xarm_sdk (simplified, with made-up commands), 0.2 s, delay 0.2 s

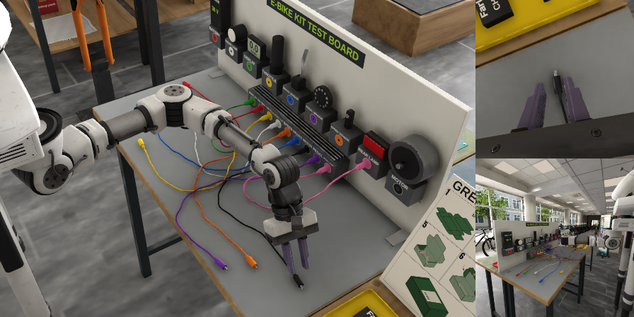R 651 -404 54, -8 -50 -86, -99 15 1, 25. Base. Camera 141 -952 1036, 40 63 -67, 84 -54 0
arm.set_servo_cartesian([651.3, -403.8, 53.9, 179.7, -30.3, -98.7])
arm.set_gripper_position(195)
base.move(0.0, 0.0, 0.0)

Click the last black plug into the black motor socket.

arm.set_servo_cartesian([650.4, -403.5, 51.5, 179.6, -30.3, -98.7])
base.move(-0.1, 0.0, 0.0)
